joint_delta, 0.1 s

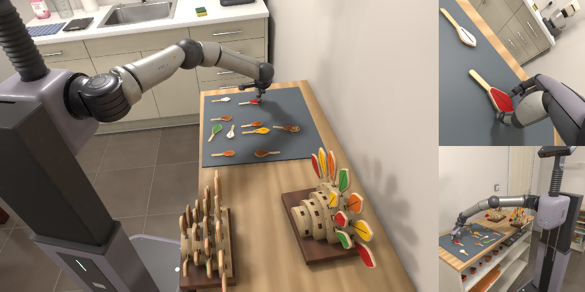R joints 95 25 -41 49 -88 55 81, 560 -468 21, 0 0 -100, 97 25 0, 19, tips 13 18 104, 13 61 105, 6 38 53, -9 36 47. Torso joints 824. Base. Camera -463 -629 712, 70 25 -67, 24 -97 -11

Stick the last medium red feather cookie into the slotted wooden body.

R537488482532490511502485t501511498i501488497m500500500r500500500
